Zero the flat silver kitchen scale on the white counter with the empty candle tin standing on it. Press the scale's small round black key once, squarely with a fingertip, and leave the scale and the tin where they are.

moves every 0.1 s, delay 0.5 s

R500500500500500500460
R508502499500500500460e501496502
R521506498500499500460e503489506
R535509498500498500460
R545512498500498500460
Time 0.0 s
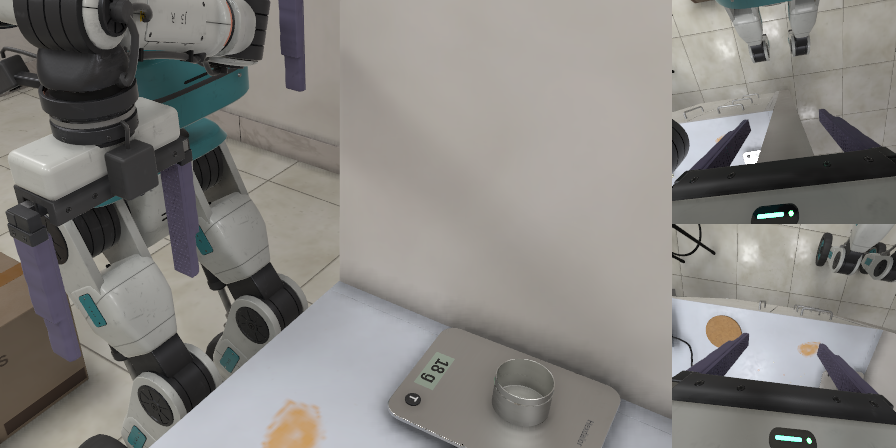C533 R455604378500600500557500582128e471561447 L498587477500600500557500582128e532527543

R550516499500498499460
R550518501500498499460
R550519504500498499460
R549521506500498499462
R548523509
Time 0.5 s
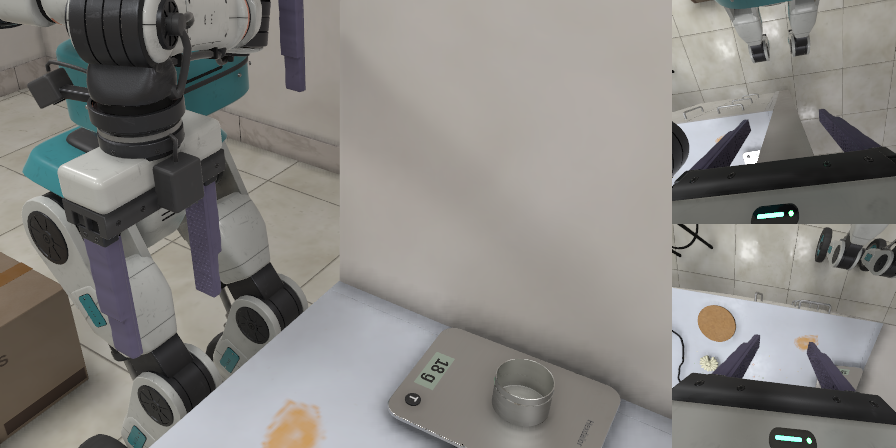C533 R469608377500600500555500583078e472559449 L498587477500600500557500582128e532527543

R547524511500498499500
R545525514
R543526516500498498500
R540526518501498498500
R535525518
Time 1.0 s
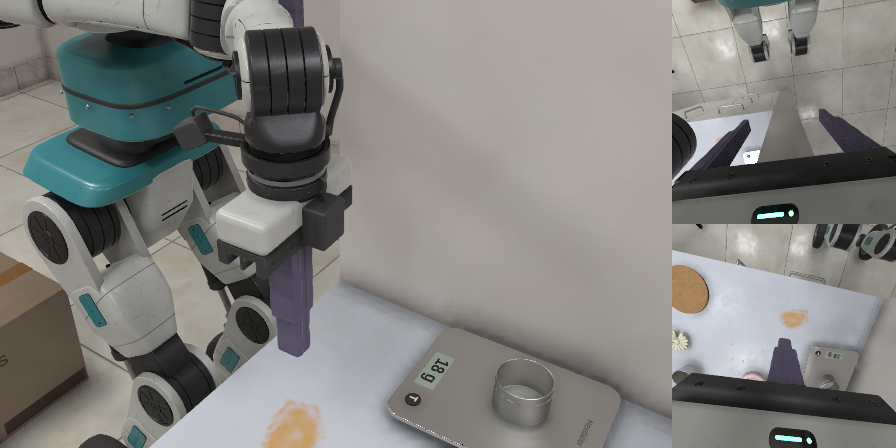C533 R496619380500600501552499585000e472561449 L498587477500600500557500582128e532527543

R527521516500499499500
R519516512
R511509507500499499500
R505504502
hold
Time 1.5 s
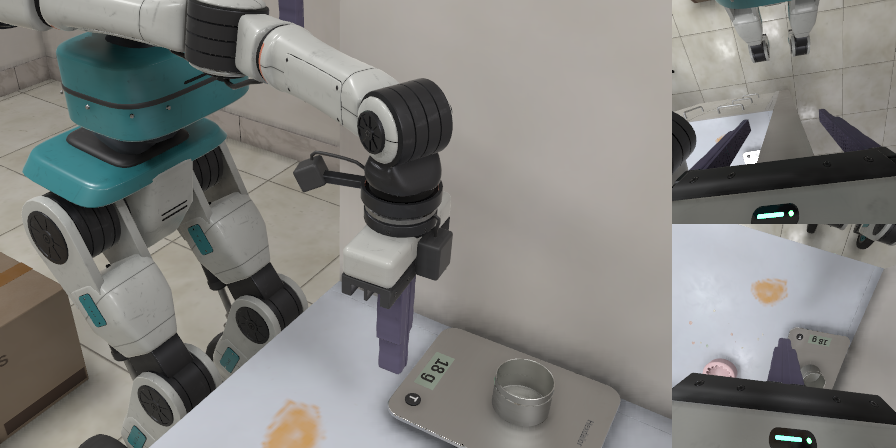C533 R519633389500600502549498587000e470565446 L498587477500600500557500582128e532527543

R500500500
hold
hold
R498506503
R496516507
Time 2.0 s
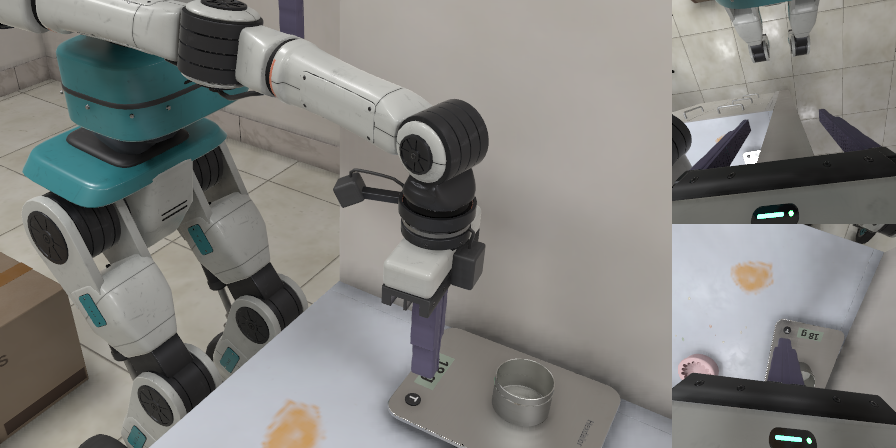C533 R524637393501600502548498588000e469566444 L498587477500600500557500582128e532527543

R495523508
R495525507500500501500
R497521504
R499515501
R500510500
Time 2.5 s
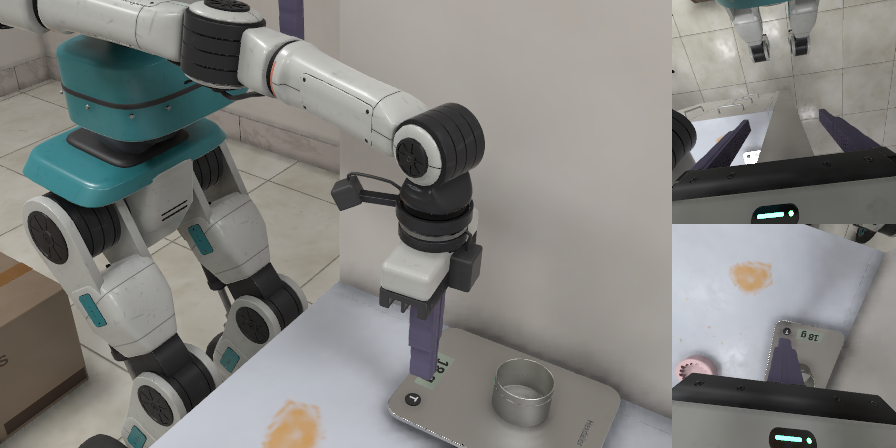C533 R523639394501600502548497588000e470567445 L498587477500600500557500582128e532527543

R500508500
R500505500
hold
hold
hold
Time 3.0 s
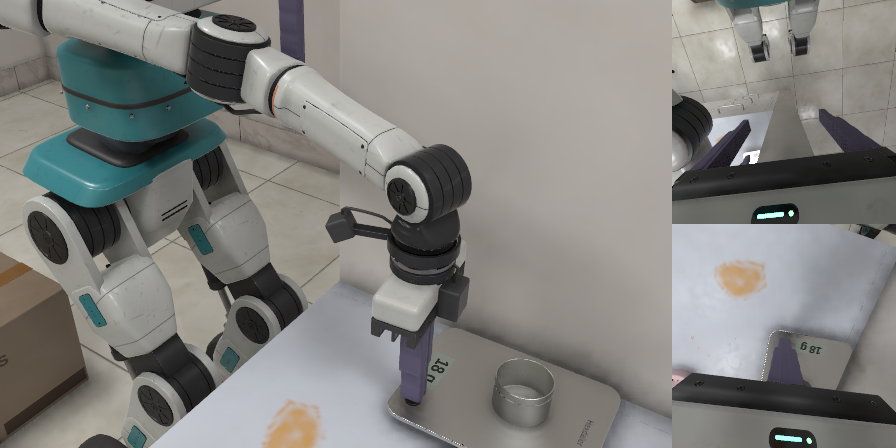C533 R522650396501600502548498588000e470573449 L498587477500600500557500582128e532527543

hold
Re499505498
hold
R500496500e500504500
R500488500
R499478499
R496469497
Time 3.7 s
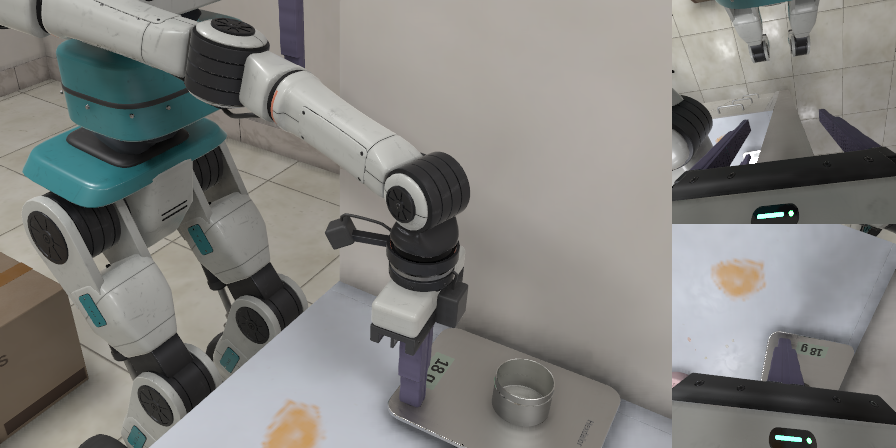C533 R522651396501600502548498588000e470573449 L498587477500600500557500582128e532527543

R495475497e503495502
R498489498e499503498
Re498506496
R497496498501500500540
R489482493500500500540
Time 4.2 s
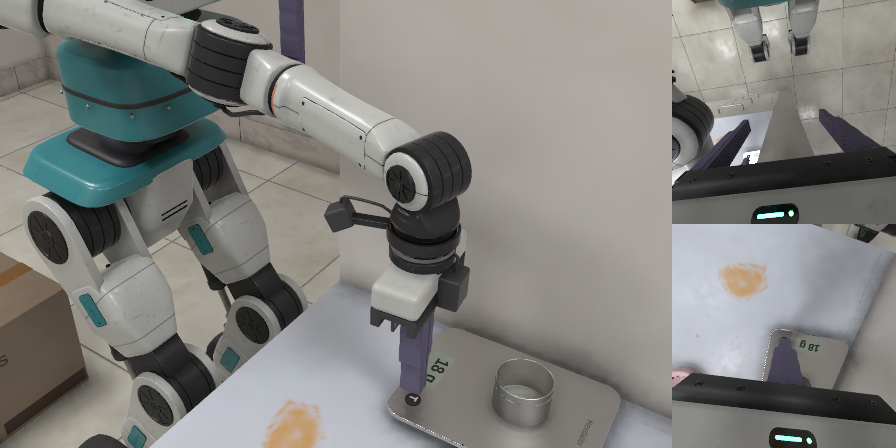C533 R522644396501600502548498588000e471574450 L498587477500600500557500582128e532527543

R481470486500500500540
R476468484500500500540e500496497
R473471482500500500540e499496495
R473477482500500501540e498495492
R476481483500500501540
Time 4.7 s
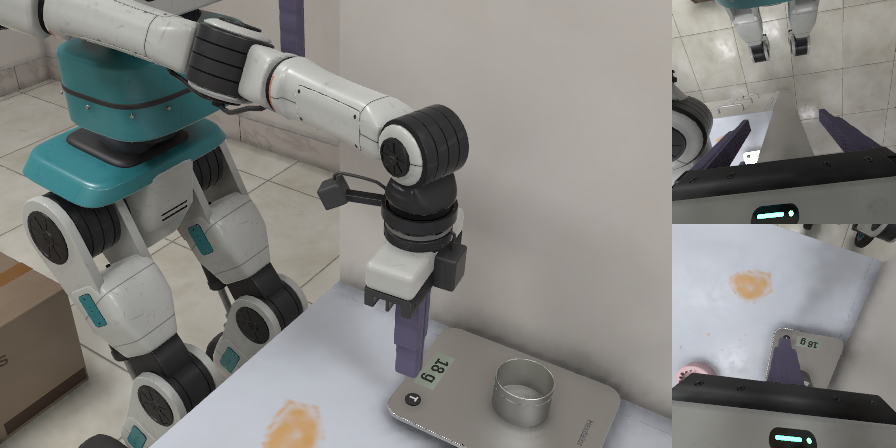C533 R519638394501600503548497588000e471573450 L498587477500600500557500582128e532527543

R481487487500500500540
R487492491500500500528
R494496495
hold
hold
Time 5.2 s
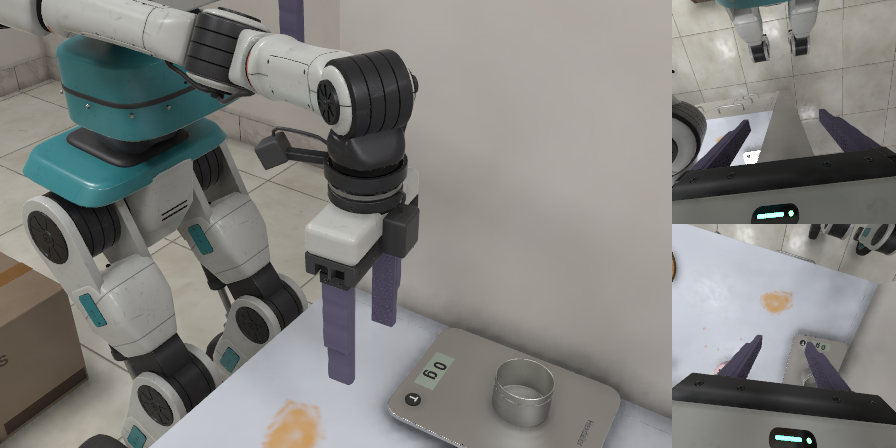C533 R505622384501600502548498588100e471570448 L498587477500600500557500582128e533527543

hold
hold
hold
hold
hold
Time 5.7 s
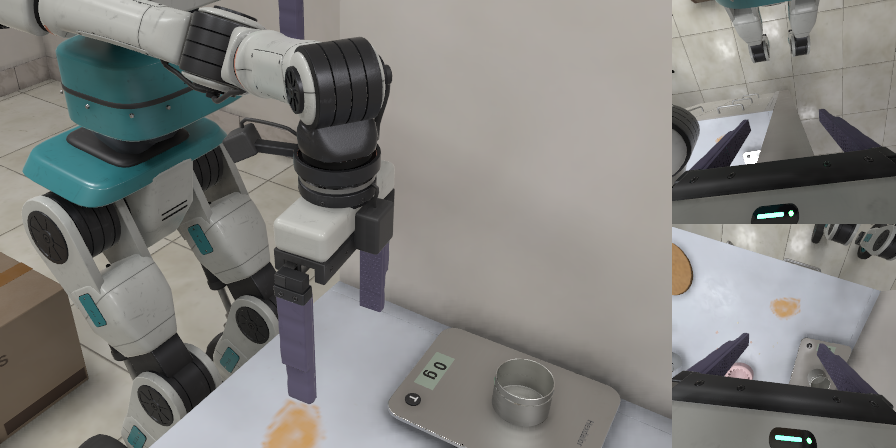C533 R502619382501600502548498588128e470569447 L498587477500600500557500582128e533527543

hold
hold
hold
hold
hold
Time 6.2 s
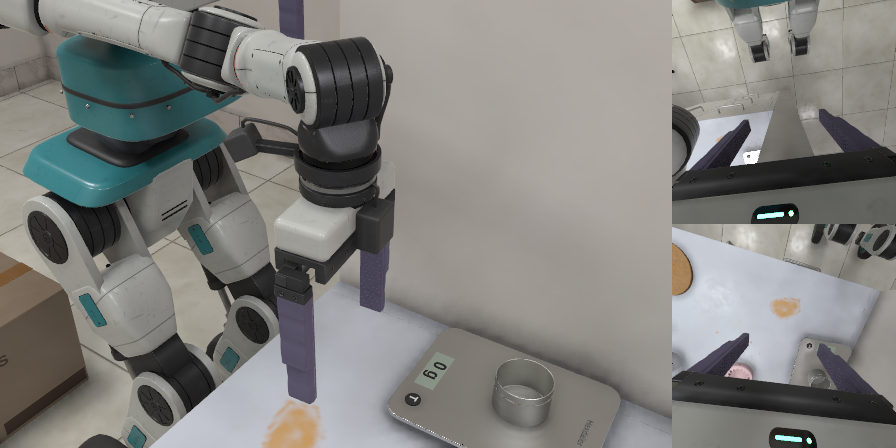C533 R502619382501600502548498588128e470569447 L498587477500600500557500582128e533527543

hold
hold
hold
hold
hold
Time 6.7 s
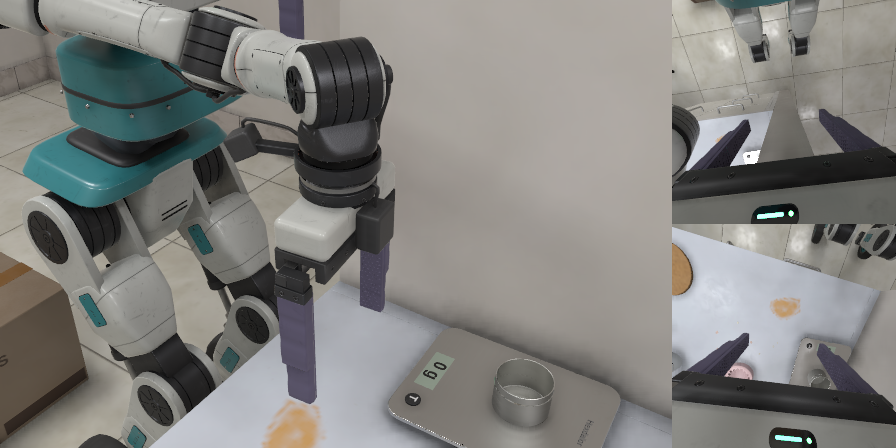C533 R502619382501600502548498588128e470569447 L498587477500600500557500582128e533527543

done
